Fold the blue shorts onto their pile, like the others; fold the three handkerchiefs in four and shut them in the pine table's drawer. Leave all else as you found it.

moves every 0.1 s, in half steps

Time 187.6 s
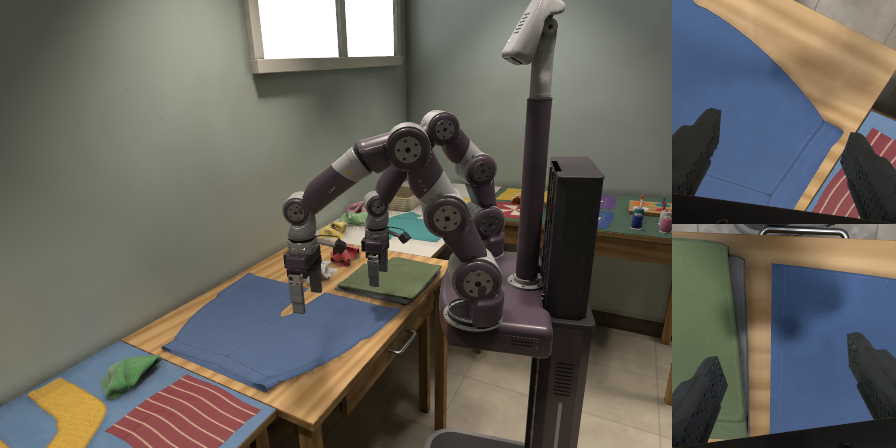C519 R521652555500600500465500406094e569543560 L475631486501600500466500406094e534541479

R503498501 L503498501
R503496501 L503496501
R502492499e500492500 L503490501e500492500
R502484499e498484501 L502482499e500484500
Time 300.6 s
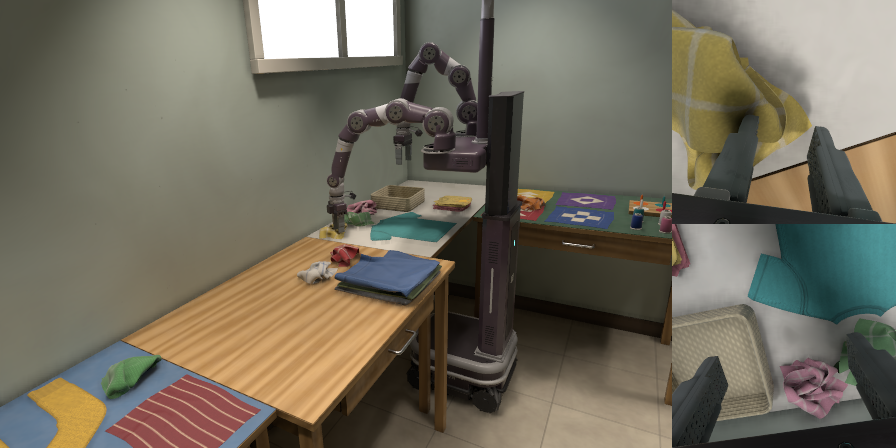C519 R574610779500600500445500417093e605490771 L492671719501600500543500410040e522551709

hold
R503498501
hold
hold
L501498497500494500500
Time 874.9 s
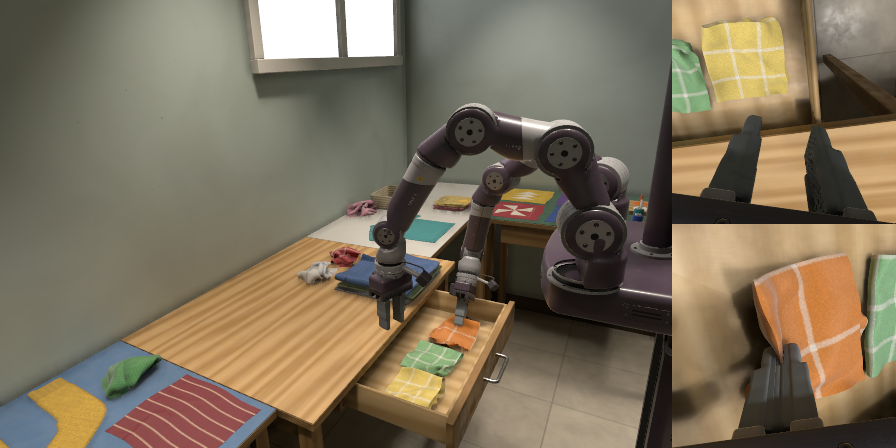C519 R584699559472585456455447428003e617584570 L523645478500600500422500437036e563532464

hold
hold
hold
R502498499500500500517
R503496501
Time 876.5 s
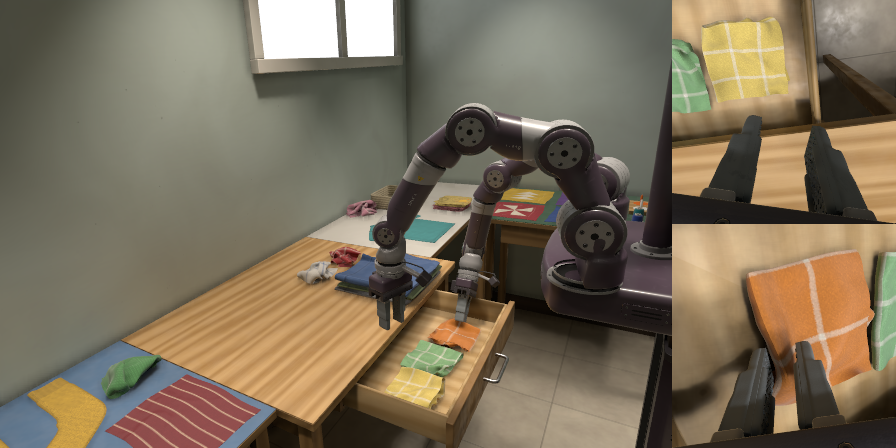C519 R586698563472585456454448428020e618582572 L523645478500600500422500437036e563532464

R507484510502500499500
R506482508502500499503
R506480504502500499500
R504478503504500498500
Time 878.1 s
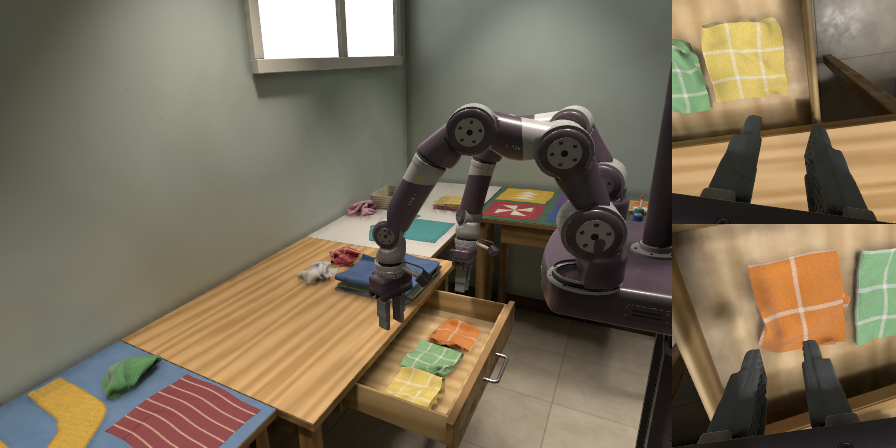C519 R586670563487597482447478418030e614548559 L523645478500600500422500437036e563532464

R501488497
hold
R502498499
hold
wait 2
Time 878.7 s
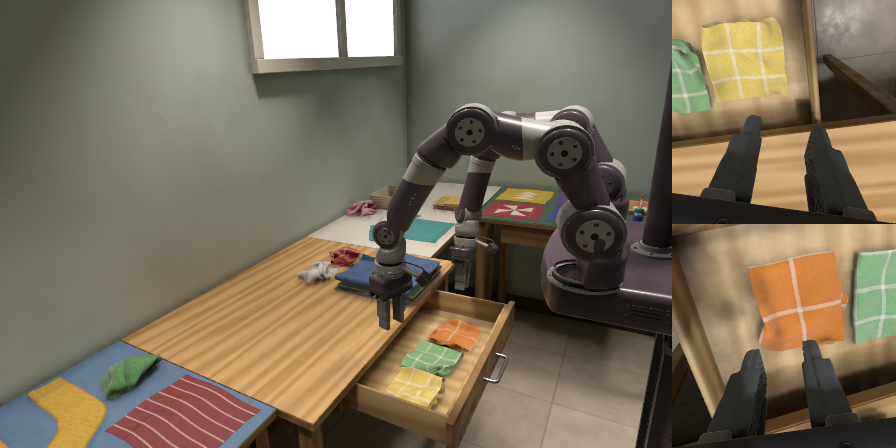C519 R586668562489598482447479418030e613547559 L523645478500600500422500437036e563532464

R491496487503500501500 L500504500501498502500
R479494470504500504500 L501510502503496505500
R466492454507500505500 L501518502505494506500
R459492445508500507503 L502522504506490508500
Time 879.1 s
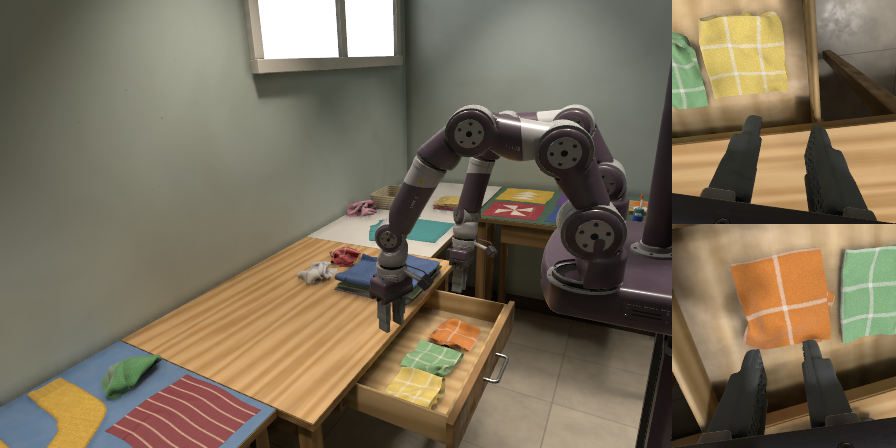C519 R583668558487598485448480417030e611546553 L523647478498600502423499436036e562533464

R455492442508502507500 L500524504506490508500
R454492445510502506500 L502526504506490508500
R456494448511500508500 L500526504507490510500
R457494450509500509500 L500528504507490510500
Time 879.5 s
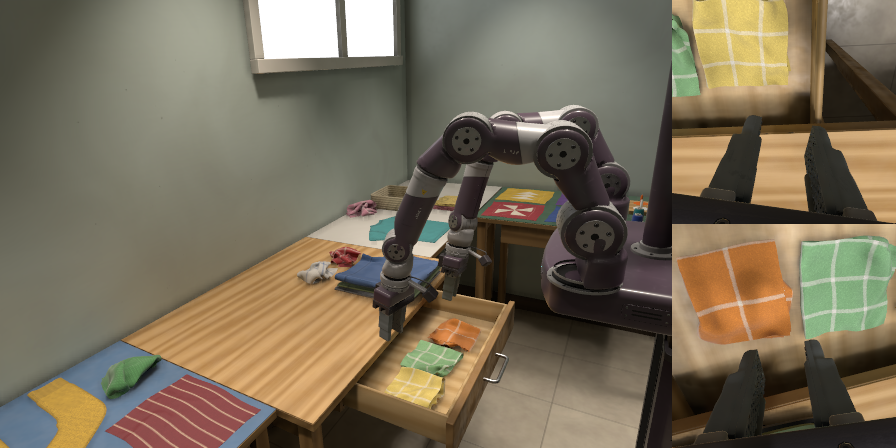C519 R571666545482598494448485416033e607545541 L522654479491599506429498429036e561536464

R459496453508502507500 L500528504507490510500
R459496458508502507503 L503528505507490510500
R460498460508500507500 L501528506506492508500
R462500463508500507500 L498528505506492508500
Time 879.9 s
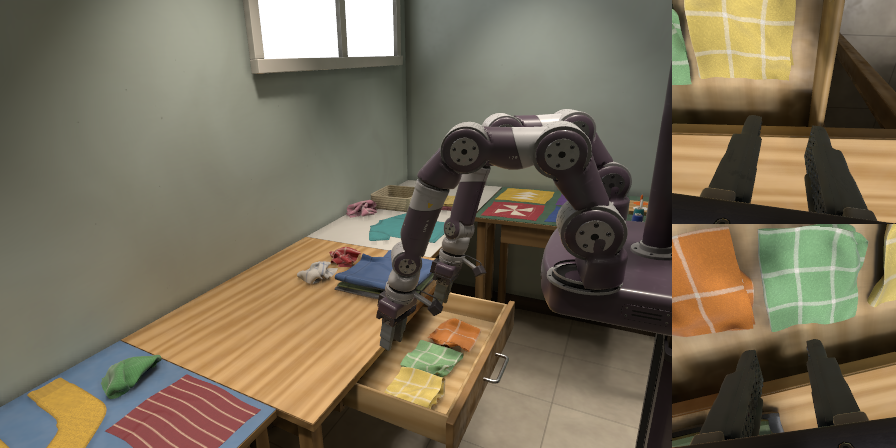C519 R563666536478597500448488416036e601545532 L522660480484598510434497425036e561542465

R461506466508500507500 L499530507505492506500
R459512467510502506500 L500532509507494505500
R459518467509502504500 L498534510507494505500
R458524470509500504500 L498534510505494506500
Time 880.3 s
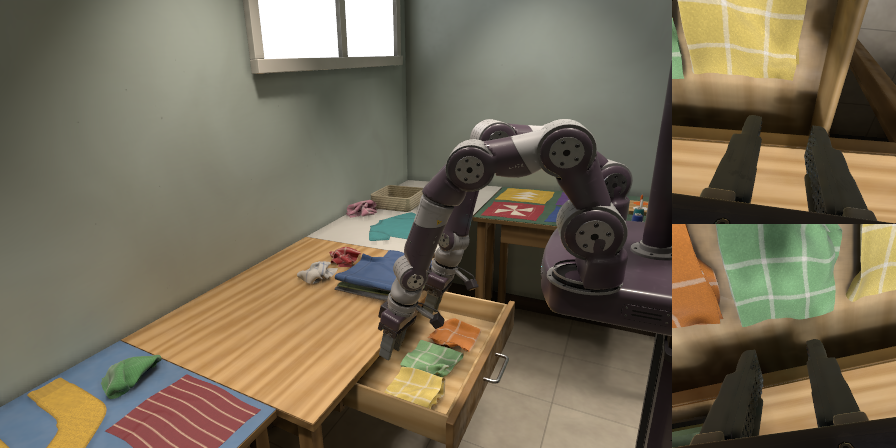C519 R553669527474596508447492416036e592548523 L521668482479597514439498421036e564551464

R457530472509500504500 L498536510504494504500
R461532475510500506500 L496536511504494504500
R462534479510500506500 L496534511505494506500
R465534484507502505500 L496534511507494505500
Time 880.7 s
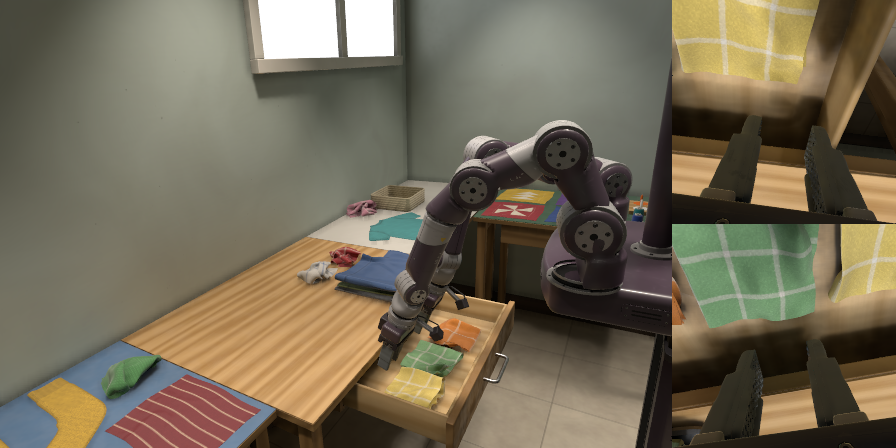C519 R545676522471595514447496415036e587557516 L520676484476596516442499418036e566561464

R472534489507502505500 L496534511507494505500
R477532494509500504500 L496534509505494506500
R482530500506500504500 L497532508
R486530503 L496532506
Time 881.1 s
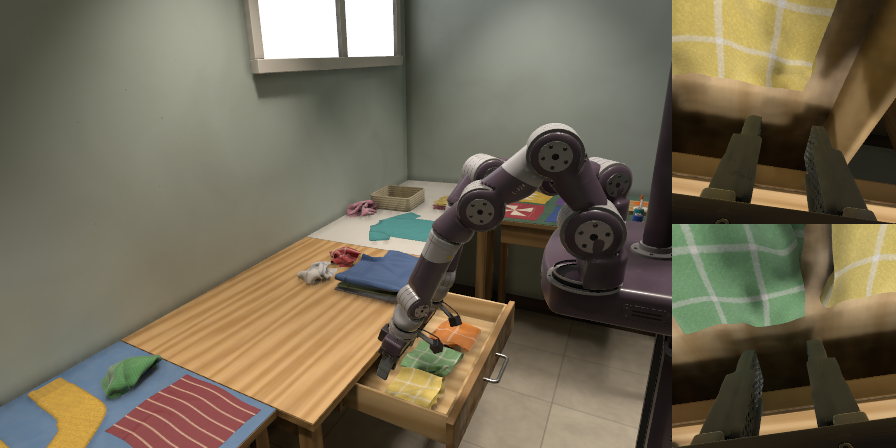C519 R539685520469593520446501416036e586567512 L519685486471594518446500416036e569571463

R487530502 L498532505
R489530501 L498530505
R492530502 L498530505
R493530504 L497528504
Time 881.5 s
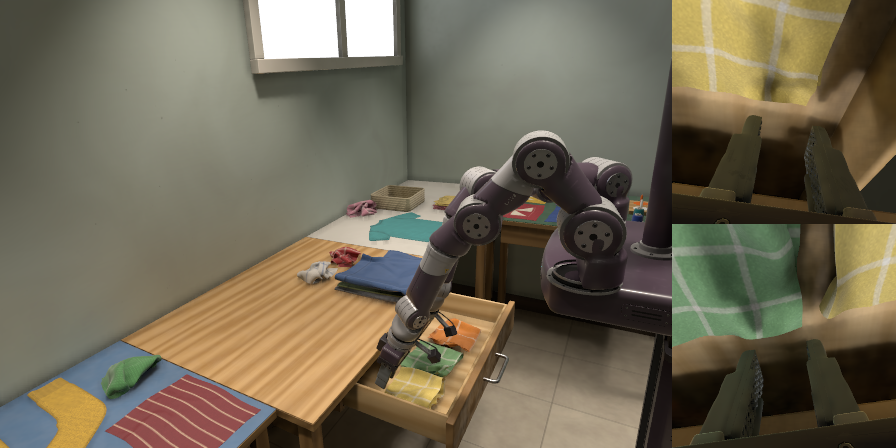C519 R537691521469593520446500416036e585575513 L518692487471594518446500416036e568578464

R495528503 L497526504
R496524502 L499522503
R498518501 L499516503
R498510501 L501508502
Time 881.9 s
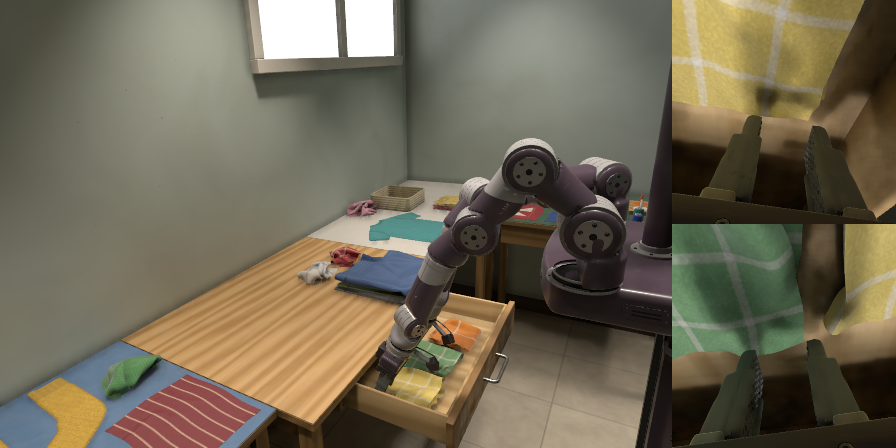C519 R535698521469593520446500416036e585582513 L517698487471594518446500416036e567584464

R498504501 L503502501
R503500501
L503498501
hold
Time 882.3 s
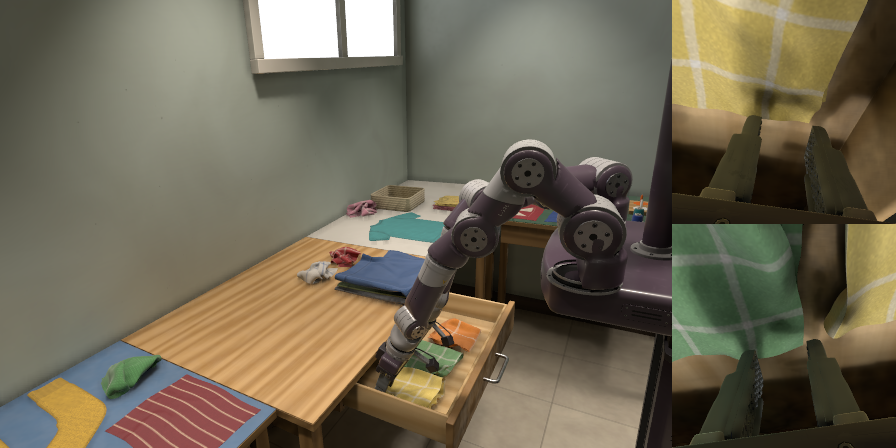C519 R535698521469593520446500416036e585583513 L517699488471594518446500416036e567585464

hold
hold
R504498503
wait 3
R503500501 L503500501
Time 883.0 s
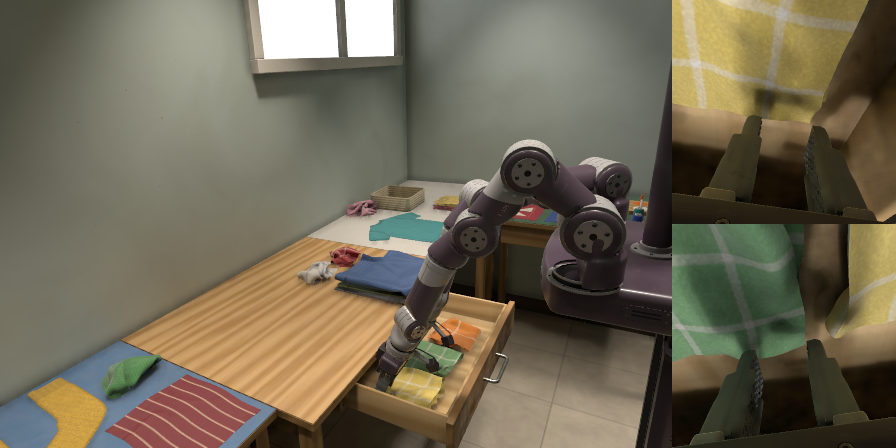C519 R535699521469593520446500416036e585582513 L517699488471594518446500416036e567585464

R502502504501500502500 L501504502
R502504504 L501506502
R502508504502500504500 L501506502
R500508504 L501506502
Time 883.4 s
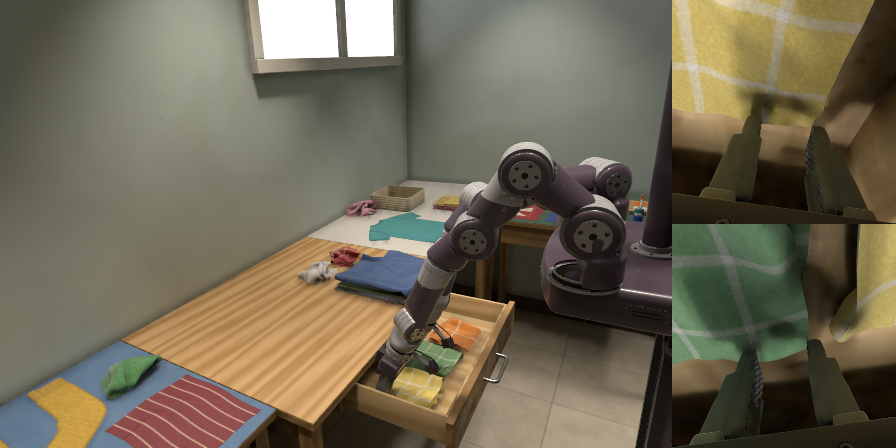C519 R535700522467592521446500416036e585584513 L517700488471594518446500416036e567586465

R500508504502500504500 L502508504
R500506504 L502508504
R501506502502500504500 L501508502
R501506502 L501506502
